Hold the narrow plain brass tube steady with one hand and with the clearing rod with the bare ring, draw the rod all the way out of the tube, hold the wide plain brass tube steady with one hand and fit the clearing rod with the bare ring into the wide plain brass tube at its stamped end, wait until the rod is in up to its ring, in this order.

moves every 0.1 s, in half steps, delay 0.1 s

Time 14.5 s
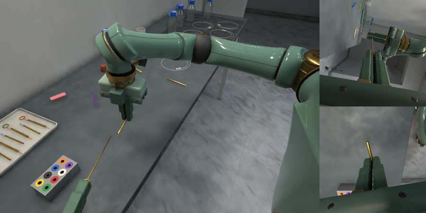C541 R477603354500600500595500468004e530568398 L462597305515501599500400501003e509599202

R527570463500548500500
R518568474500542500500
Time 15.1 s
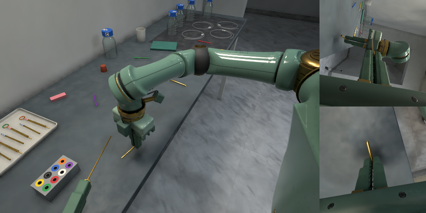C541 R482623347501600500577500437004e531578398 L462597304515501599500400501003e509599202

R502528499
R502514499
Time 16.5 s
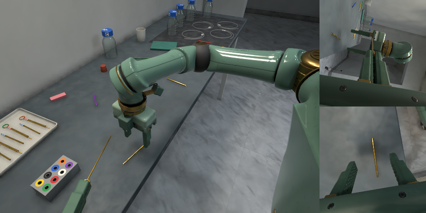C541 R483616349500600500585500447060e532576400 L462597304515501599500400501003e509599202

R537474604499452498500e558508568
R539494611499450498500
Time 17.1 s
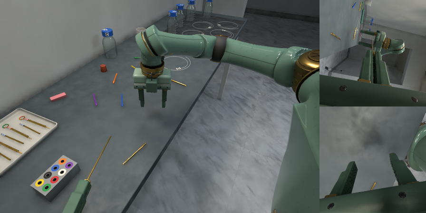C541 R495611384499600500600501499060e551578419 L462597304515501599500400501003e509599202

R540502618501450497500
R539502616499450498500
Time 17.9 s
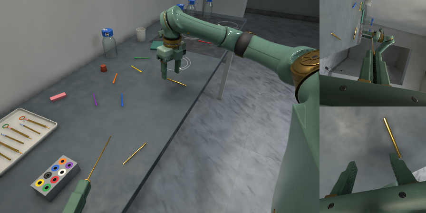C541 R511613433500600499574501567060e580580432 L462597304515501599500400501003e509600202

R518540551502470499500
R510548528502476499500
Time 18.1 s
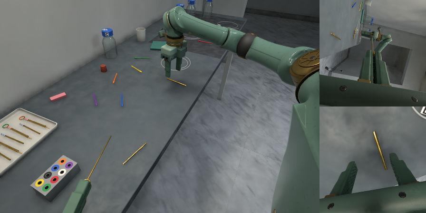C541 R514616440500600499565501576060e582581432 L462597304515501599500400501003e509599202

R504544511501486502500
R501532502
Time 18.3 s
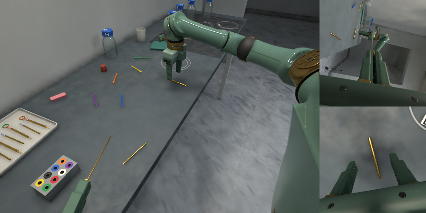C541 R515622443500600499558500581060e584584431 L462597304515501599500400501003e509600202

R500516500
R500504500502500499500
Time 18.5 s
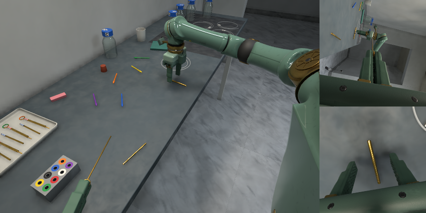C541 R515625443499600499558501582060e585586431 L462597304515501599500400501003e509600202

hold
R501498497
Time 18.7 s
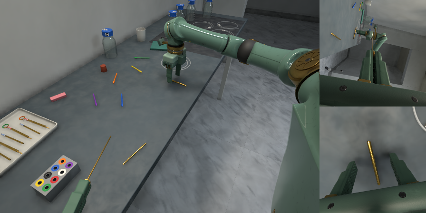C541 R515625443500600500558500582060e584587431 L462597304515501599500400501003e509600202

R501500497500500500470
R504504499500502500500
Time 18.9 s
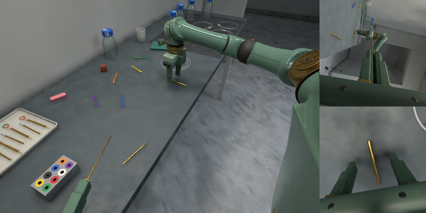C541 R515625443500600500558500582058e584587431 L462597304515501599500400501003e509600202

R504508499
R504508499500502500496
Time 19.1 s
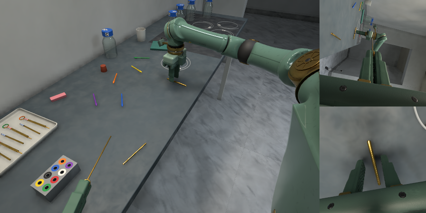C541 R515626443500600500558500581030e585587431 L462597304515501599500400501003e509600202

R504510499
R502510499
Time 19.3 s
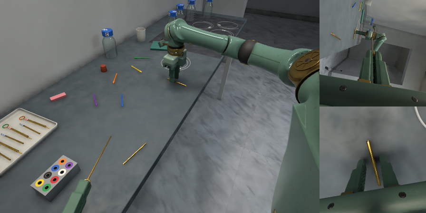C541 R515627443500600500559500581026e585587431 L462597304515501599500400501003e509600202

R502510499
R501510497
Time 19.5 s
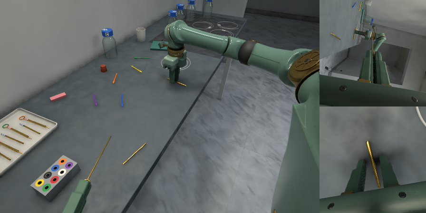C541 R515628443500600500559500581026e585588431 L462597304515501599500400501003e509600202

R500510500
R500510500
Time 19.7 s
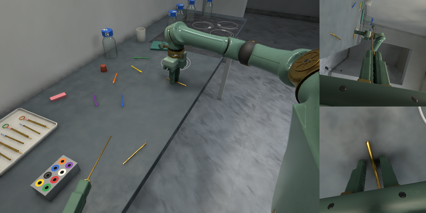C541 R516629443500600500559500581026e586588431 L462597304515501599500400501003e509600202

R500498500
hold
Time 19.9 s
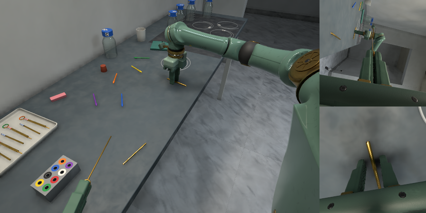C541 R516629443499600500559500581026e586588431 L462597304515501599500400501003e509599202

hold
hold
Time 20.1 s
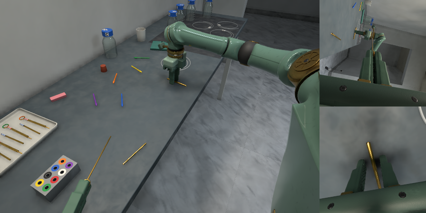C541 R515629443500600500559500581026e585588431 L462597305515501599499400501003e509600202

hold
hold
R502500499500500500474
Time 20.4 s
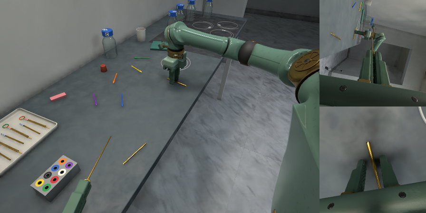C541 R515629443500600500559500581026e585588431 L462597304515501599500400501003e509600202

hold
hold
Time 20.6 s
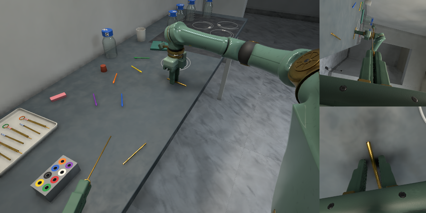C541 R515629442500600500559500581008e586588431 L462597304515501599500400501003e509600202

hold
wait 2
R501478502500502500500
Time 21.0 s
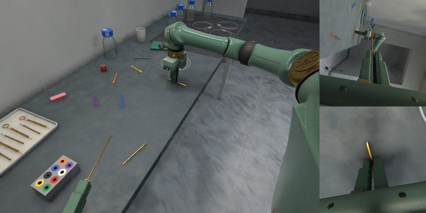C541 R515629442500600500559500581006e586588431 L462597304515501599500400501003e509600202

R500454500500506500500
R497430492500516500500
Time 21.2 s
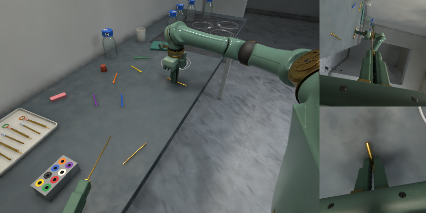C541 R515627443500600500559500581006e585587431 L462597304515501599500400501003e509600202

R493416481500526500500
R476422451500532500500
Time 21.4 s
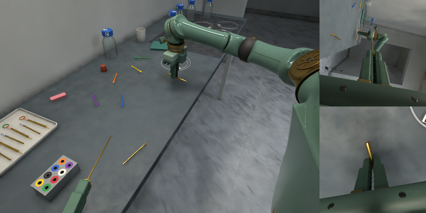C541 R515620442500600500563500577006e584584432 L462597304515501599500400501003e509600202

R461438419500538500500
R449460397500540500500
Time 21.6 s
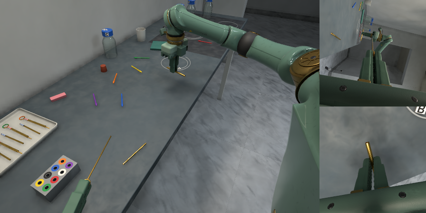C541 R513612438500600500572500569006e582579432 L462597305515501599500400501003e509600202

R445476388500540500500
R445482386500540500500
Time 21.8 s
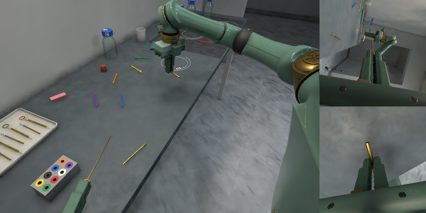C541 R507607427500600501581500558006e575576431 L462597304515501599500400501003e509600202

R445484386498540501500
R445484386499540503500
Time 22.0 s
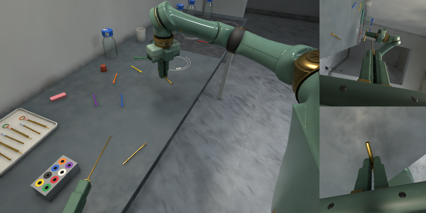C541 R501605415501600501589499545006e568574429 L462597304515501599500400501003e509600202

R443484387499540503500
R443482387499540503500
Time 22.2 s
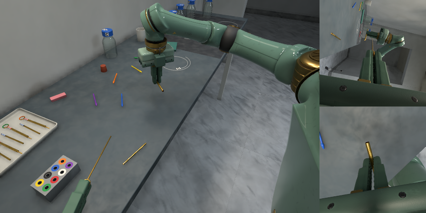C541 R495604402500600501595499531006e559572425 L462597304515501599500400501003e509600202

R445482386500540500500
R445484388501540502500
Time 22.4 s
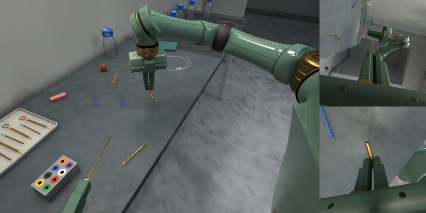C541 R489602390500600500599500517006e551568420 L462597304515501599500400501003e509600202

R447486393499538503500
R455488403499534503500
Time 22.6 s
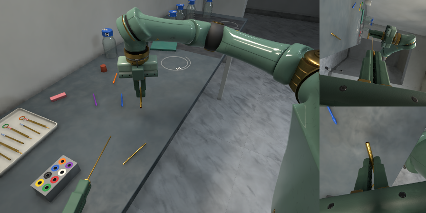C541 R483600378501600501600499502006e542564413 L462597304515501599500400501003e509600202

R463488413499528503500
R472492427499520503500
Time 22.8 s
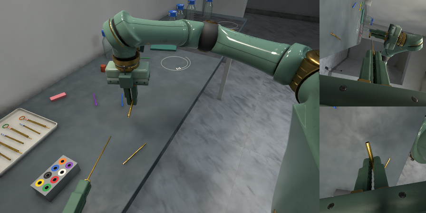C541 R477599367501600501599499489006e535561406 L462597304515501599500400501003e509600202

R479496442499512503500
R487498458
